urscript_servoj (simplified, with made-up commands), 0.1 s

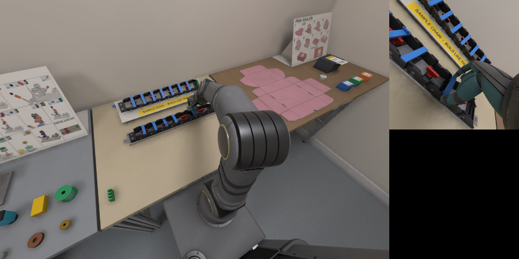R joints 4 -3 -17 121 24 30 -39, 455 -99 892, 0 0 -100, 100 1 0, 34, tips 13 8 104, 12 72 105, 6 38 53. Torso joints 410. Base. Head -27 52. Camera 6 124 1375, 55 -29 -78, -46 -89 0
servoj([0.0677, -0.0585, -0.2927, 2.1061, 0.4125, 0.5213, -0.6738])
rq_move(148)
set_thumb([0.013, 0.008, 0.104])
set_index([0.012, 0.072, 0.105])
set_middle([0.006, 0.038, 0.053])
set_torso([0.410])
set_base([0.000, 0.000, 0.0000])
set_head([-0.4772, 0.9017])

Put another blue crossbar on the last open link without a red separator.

servoj([0.0674, -0.0576, -0.2929, 2.1069, 0.4140, 0.5199, -0.6749])
rq_move(195)
set_thumb([0.013, 0.014, 0.104])
set_index([0.013, 0.066, 0.105])
set_base([0.000, 0.000, 0.0004])
